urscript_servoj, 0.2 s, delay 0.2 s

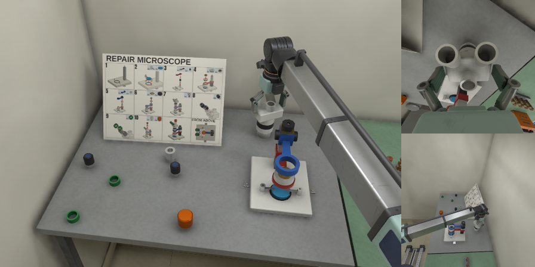R joints 69 93 226 226 0 -93 -6, 372 -852 123, 0 0 -100, -89 -46 0, 96. Torso joints 587. Base. Camera 486 142 891, 9 -73 -67, -99 -12 1
servoj([1.2101, 1.6293, 0.226, 0.226, 0.0028, -1.6280, -0.1121])
rq_move(0)
set_torso([0.587])
set_base([0.000, 0.000, 0.0000])

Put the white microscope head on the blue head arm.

servoj([1.2100, 1.6084, 0.226, 0.226, 0.0027, -1.6067, -0.1121])
set_base([0.000, 0.000, 0.0001])
